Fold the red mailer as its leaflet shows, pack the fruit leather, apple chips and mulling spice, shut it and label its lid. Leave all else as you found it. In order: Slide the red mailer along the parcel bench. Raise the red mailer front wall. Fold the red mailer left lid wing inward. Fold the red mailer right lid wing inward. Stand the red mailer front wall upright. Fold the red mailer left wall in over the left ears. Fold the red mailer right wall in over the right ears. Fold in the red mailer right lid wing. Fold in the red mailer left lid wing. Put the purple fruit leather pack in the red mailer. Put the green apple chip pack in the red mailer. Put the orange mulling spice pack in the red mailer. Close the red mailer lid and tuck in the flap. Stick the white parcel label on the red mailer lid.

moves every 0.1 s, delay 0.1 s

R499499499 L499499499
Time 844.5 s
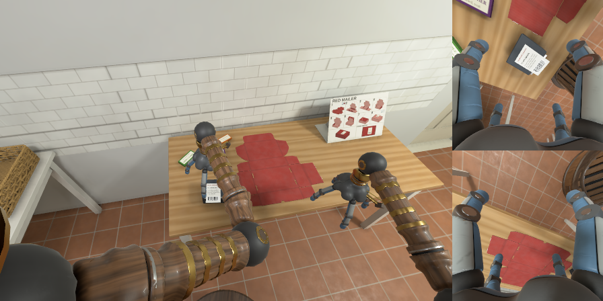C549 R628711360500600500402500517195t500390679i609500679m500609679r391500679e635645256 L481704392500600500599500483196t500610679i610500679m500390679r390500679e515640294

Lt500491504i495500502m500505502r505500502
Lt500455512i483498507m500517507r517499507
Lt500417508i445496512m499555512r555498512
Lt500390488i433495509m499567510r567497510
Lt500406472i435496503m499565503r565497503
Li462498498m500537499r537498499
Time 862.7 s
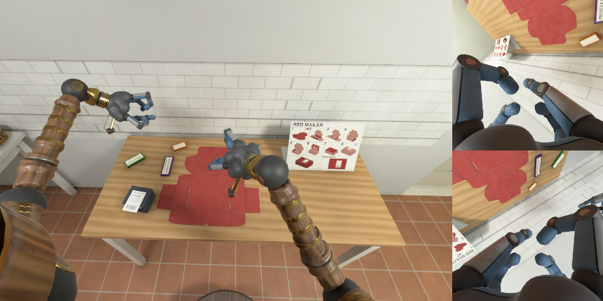C549 R505646376464561570472421555015t500500678i535500632m500534632r466500632e582669265 L419646431574563525440578480015t500500678i534500632m500466632r466500633e368623311

hold
hold
R502502499 L502501498
R502506498e502505503 L502505498e501505503
R501510498e502510505 L501509499e501510503
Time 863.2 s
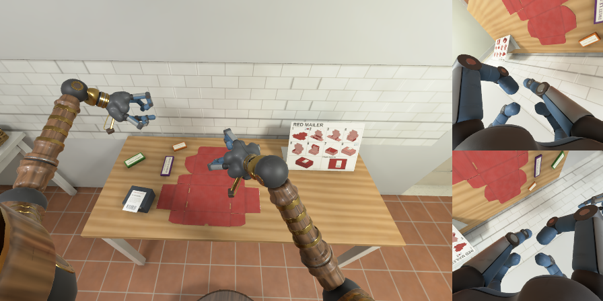C549 R505646376464561570472421555015t500500678i535500632m500534632r466500632e582669265 L419646431574563525440578480015t500500678i534500632m500466632r466500633e369623310

R501513499e502514505 L501512499e501513504
R501516499e502516504 L501516499e501516503
R501520498e501519502 L501520498e501519503
R501523498e499521499 L501522498e502521502
R501524498e498521497 L501523498e503521502
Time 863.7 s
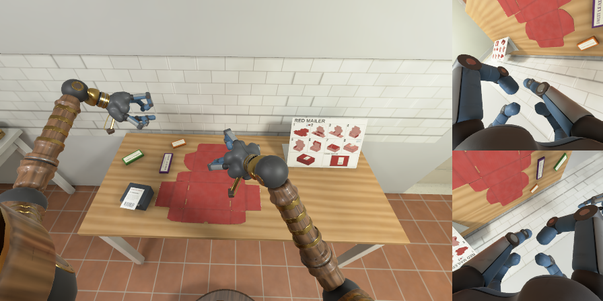C549 R505646376464561570472421555015t500500678i535500632m500534632r466500632e582671265 L419646431574563525440578480015t500500678i534500632m500466632r466500633e368624311

R501521498e500519500 L501521498e502520503
R501519498e502518503 L501518499e501518503
R501519499e502518504 L502517499e501518503
R501519499e501519503 L502518499e501518503
R501520498e501519502 L501519498e501519503
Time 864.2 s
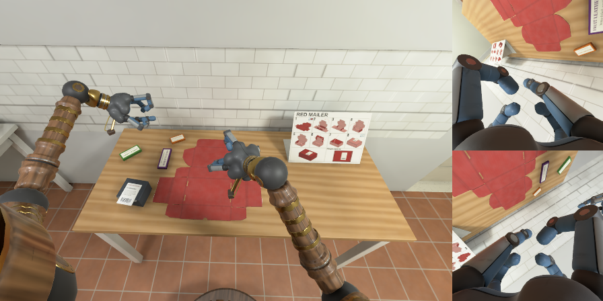C549 R505647376464561570472421555015t500500678i535500632m500534632r466500632e581670264 L419647431574563525441578480015t500500678i534500632m500466632r466500633e369624311

R501519498e502519503 L500518498e501519503
R501519498e502519503 L501518498e501519503
R501519499e502519504 L501518499e501518503
R502519499e503518504 L501518499e501518503
R501518499e503518504 L501517499e501518503
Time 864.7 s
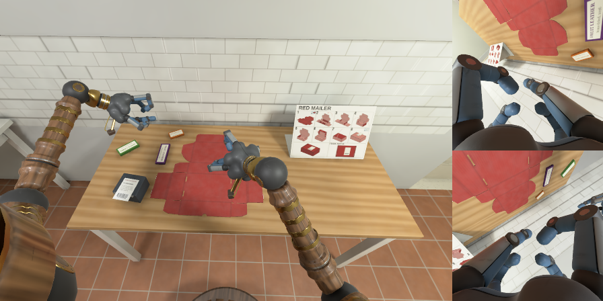C549 R505647376464561570472421555015t500500678i535500632m500534632r466500632e581670264 L419647431574563525441578480015t500500678i534500632m500466632r466500633e369624311

R501519498e501519502 L501519498e501519502
R501520498e501519502 L501519498e501519502
R501519498e502519503 L501518499e501519503
R501518499e503519505 L501517499e501519503
R501520499e502519504 L501519499e501520503
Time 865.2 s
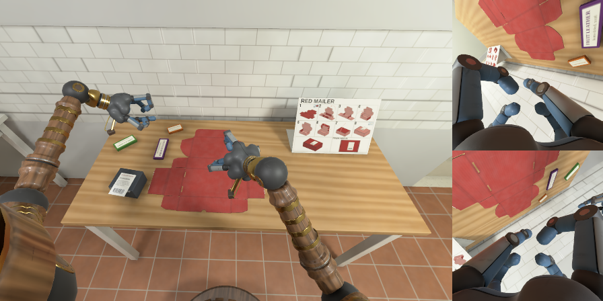C549 R505647376464561570472421555015t500500678i535500632m500534632r466500632e581671264 L419648431574563525441578480015t500500678i534500632m500466632r466500633e369625311

R501521499e501520501 L501520499e501520502
R501520498e501519502 L501519498e501519502
R501519498e501519502 L501519498e501519502
R501518499e502519504 L501518498e501519503
R501519499e502519504 L501518499e501519503
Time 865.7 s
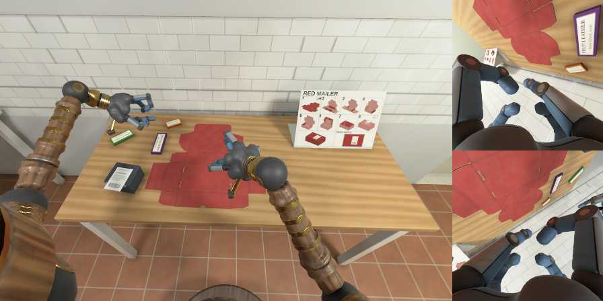C549 R505647376464561570472421555015t500500678i535500632m500534632r466500632e581670264 L419648431574563525441578480015t500500678i534500632m500466632r466500633e369624311

R501519499e502519504 L501518499e501519503
R501520499e501519502 L501519499e501519502
R501519498e502519502 L501518499e501519502
R501519498e502519503 L501518498e501519502
R501519499e502519503 L501519498e501519502
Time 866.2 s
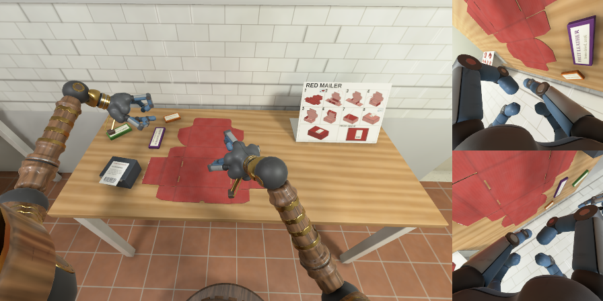C549 R505647376464561570472421555015t500500678i535500632m500534632r466500632e581670264 L419647431574563525441578480015t500500678i534500632m500466632r466500633e369624311

R501519499e501519503 L501519499e501519502
R501519499e501519503 L501519499e501519503
R501518499e502519504 L501517499e501519503
R501516499e505517507 L500514499e500517503
R500512498e505514509 L501511499e499514503
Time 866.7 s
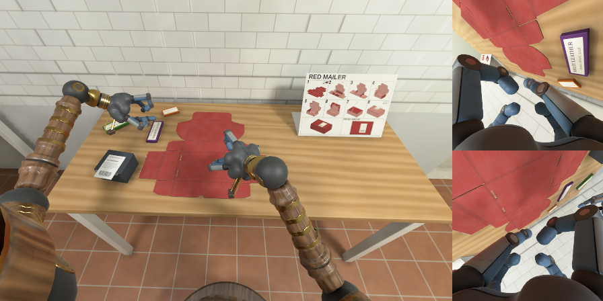C549 R505647376464561570472421555015t500500678i535500632m500534632r466500632e582670264 L419647431574563525441578480015t500500678i534500632m500466632r466500633e369624311

R500507498e503509506 L501507499e500509502
R501503499e501504503 L501503498e501504502
Re501500501 L500500498
hold
hold
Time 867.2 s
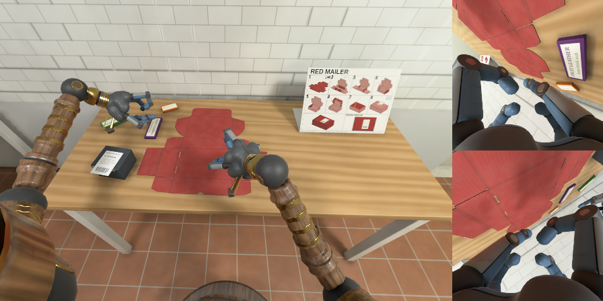C549 R505645376464561570472421555015t500500678i535500632m500534632r466500632e583669266 L419645431574563525440578480015t500500678i534500632m500466632r466500633e368623311

hold
R501506505491496499500e511489527 L518502498495497503500
R500511512482492499500 L535504498490495506500
R501512516479490499500 L543505499488494508500
R501513517478489498500 L542506498488493508500
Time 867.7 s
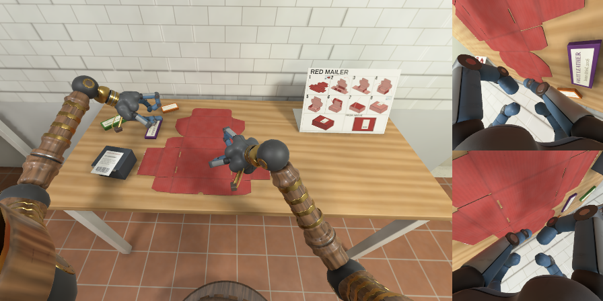C549 R504649379460573556467432565015t500500678i535500632m500534632r466500632e587664277 L429647431568569522437572469015t500500678i534500632m500466632r466500633e369622313

R499515517476488498500 L547507496486492509500e511488523
R498518518474488498500 L554509496483491510500e516482532
R497520517476489499500 L558511497483491510500e524482538
R496522514482492500500 L558513497483491510500e531484540
R494522508490495500500 L553514497485492509500e534486537
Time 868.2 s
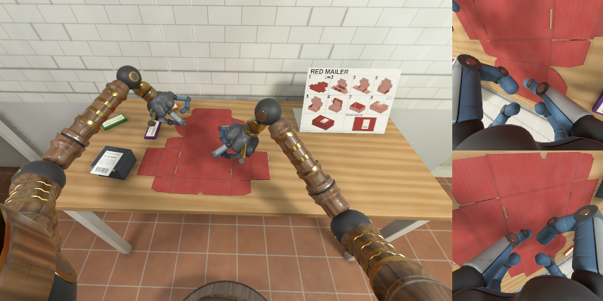C549 R502660387456589510450466580015t500500678i535500632m500534632r466500632e592645305 L456654429552585509434546441015t500500678i534500632m500466632r466500633e377615327

R493522503 L546515497487494508500e535489532
R492520500 L536515497490495506500e531494524
R493518498 L529516497494497503500e525500516
R496515498 L521518498497498501500e519504509
R499512499502501501500 L515519498498499500500
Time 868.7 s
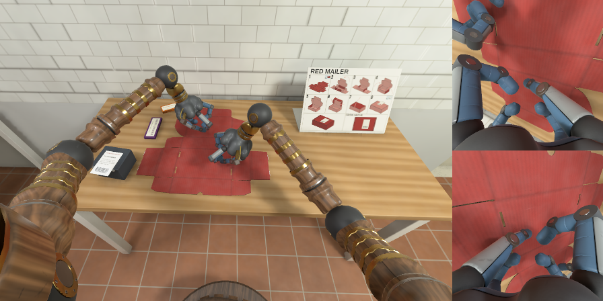C549 R498672388456590504447471580015t500500678i535500632m500534632r466500632e588644307 L477663428541591496437525427015t500500678i534500632m500466632r466500633e392611341

R500509499 L511519498
R501507498 L507518499500500499500
R501505499t500499501 L504515499500500499500
L502513499499500499500
L501510500
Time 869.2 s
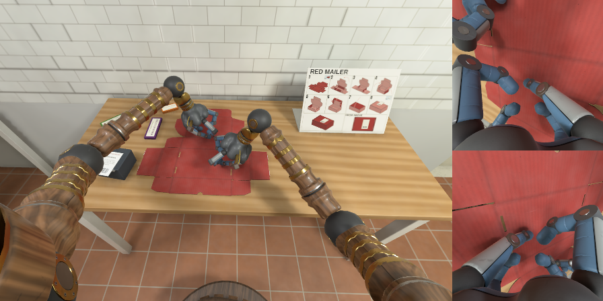C549 R498675388455589505448469580010t500504676i535500632m500534632r466500632e587647305 L481673428543590494437525426015t500500678i534500632m500466632r466500633e398615342

Rt500494504 L500507500
Rt500493504 L500506500
Rt500492505
Rt500491505 L501505501t500505503
Lt500506504
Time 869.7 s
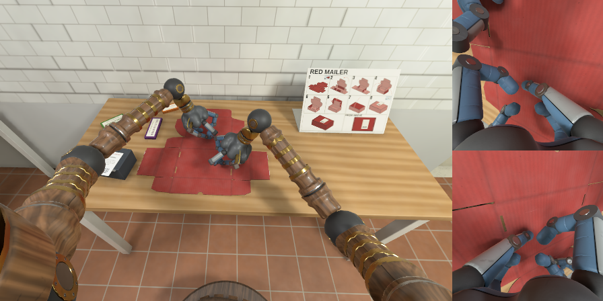C549 R498675389455589506448469580010t500505676i535500632m500534632r466500632e587647305 L481675428543590493437525426010t500495675i534500632m500466632r466500633e398616342

Rt500487506 Lt500507505
R500505500t500488506 L501506500t500509505
R500507500t500490505 L501508500t500510505
R501508500t500488506 L502509500t500513507
R502508500t500487507 L503508501t500514507
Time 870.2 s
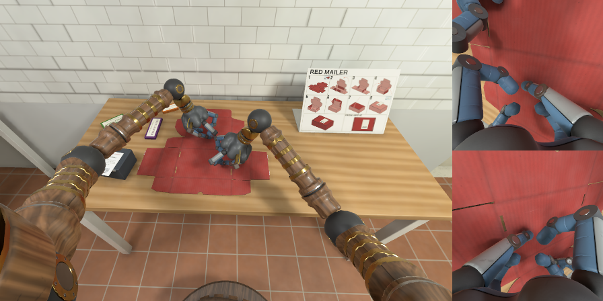C549 R498675390454589506448468579010t500505676i535500632m500534632r466500632e587647306 L481675429543590494437525426009t500494675i534500632m500466632r466500633e399617343

R505507501t500485508 L506508501t500515508
R509506502t500484508 L510509501499500501500t500513507
R514506502t500482509 L514509501t500515508
R517506502t500481509 L518509501t500517509
R519506501t500481509 L521509500t500517509e514498508
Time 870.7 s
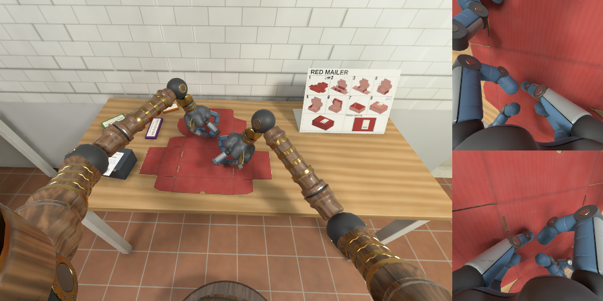C549 R502676390454589506448468579008t500507675i535500632m500534632r466500632e589647304 L484675429543590494438525426008t500493675i534500632m500466632r466500633e401616344

R522506501 L524509500t500518509
R525506502t500478510 L527509500
R528505502t500480510 L531509500
R531506502e513500495 L533509500t500521510
R533506503499500499500t500481510e515499495 L535509500t500523511
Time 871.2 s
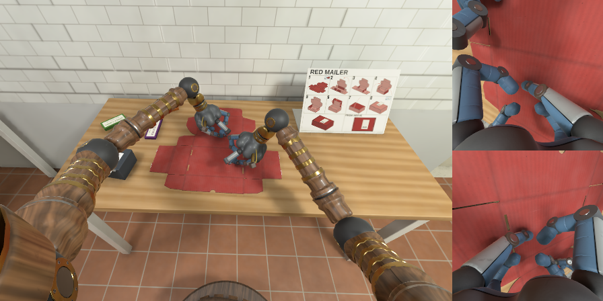C549 R514676391454589506448468579011t500504675i535500632m500534632r466500632e594648301 L497675431543590494438525426009t500494676i534500632m500466632r466500633e408615348

R536506503 L539510501t500524511
R539507504t500480510 L542510501t500524511
R542507504t500480510 L544511500t500524511e534496511
R545507505 L547512501t500524511e537494511
R536507504 L539512500
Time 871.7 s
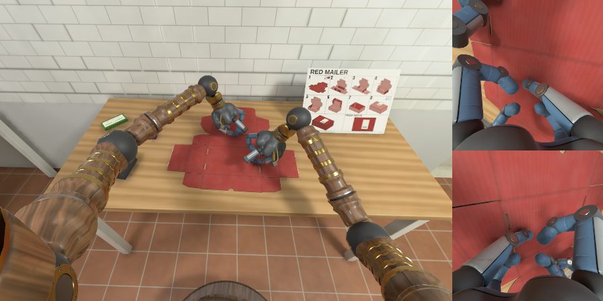C549 R534675393454588506448467579012t500503676i535500632m500534632r466500632e602648298 L516674433543590494438525426012t500497677i534500632m500466632r466500633e422612354

R519507502t500479510 L522513497t500525510
hold
hold
R502501500t500479511 Lt500524511
R503494500 Lt500522510
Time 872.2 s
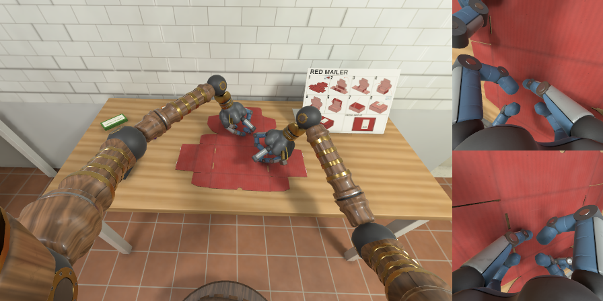C549 R540675394454589506448468579013t500502676i535500632m500534632r466500632e605647297 L523674434543590494438525426013t500499677i534500632m500466632r466500633e429610356

R503485499t500480510
R500479495t500484506 Lt500523510
R496477478t500497501 Lt500522510
R491478460t500512495e510506484 Lt500524511
R488484447t500516494e513511475
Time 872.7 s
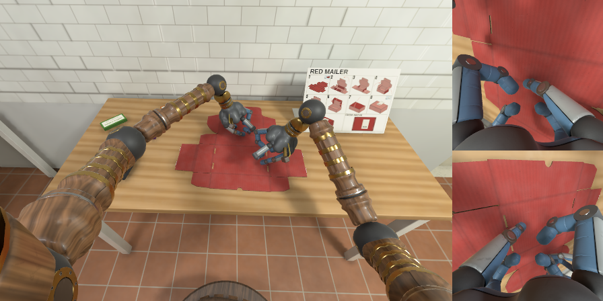C549 R539665387455589506448468580032t500483686i535500632m500534632r466500632e605646296 L523674433543590494438525426014t500499677i534500632m500466632r466500633e428610355

R488489440t500515493e504518469 Lt500521510
R488496445505499501500t500508496e492528459 Lt500523510
R490501455511500502500 Lt500524510
R492503467512500502500
R495502482509499501500
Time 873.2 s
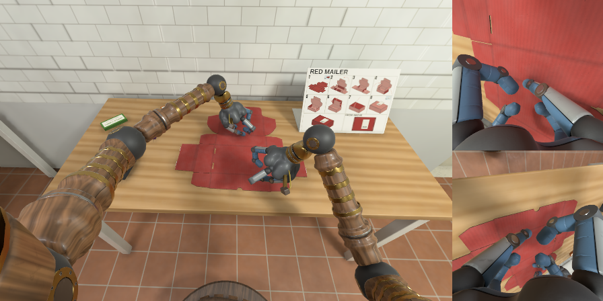C549 R533661360454587517450458575015t500500679i535500632m500534632r466500632e604660275 L523674434543590494438525426013t500498678i534500632m500466632r466500633e428610356

R498502491506500501500
R500502494505500501500
R500501494505500501500
R499502493505500501500
R499502493505500500500
